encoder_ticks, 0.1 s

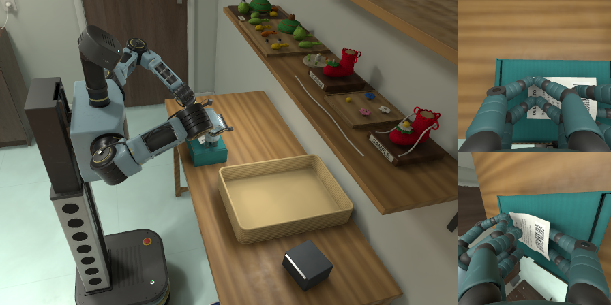R joints 115 -4 -136 83 1 23 -72, 460 157 104, -1 64 -77, 1 -77 -64, 35, tips 19 -26 131, 19 25 131, -19 29 130, -19 -25 131. L joints 108 66 -122 129 -122 62 -17, 472 239 97, 47 0 -88, 2 -100 1, 0, tips 19 5 130, 19 -8 130, -19 -5 129, -19 8 130. Torso joints 645. Base. Camera 148 -1050 1070, 25 72 -64, 96 -27 7
3354,2001,496,2995,2059,2309,1228,35,19,-26,131,19,25,131,-19,29,130,-19,-25,131,3276,2803,662,3511,665,2756,1850,0,19,5,130,19,-8,130,-19,-5,129,-19,8,130,645,0,0,2048

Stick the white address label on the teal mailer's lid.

3381,1977,477,2988,2060,2335,1256,36,19,-26,131,19,26,131,-19,38,130,-19,-25,131,3271,2801,658,3507,656,2753,1852,0,19,4,130,19,-4,129,-19,-3,129,-19,4,130,645,0,0,2048
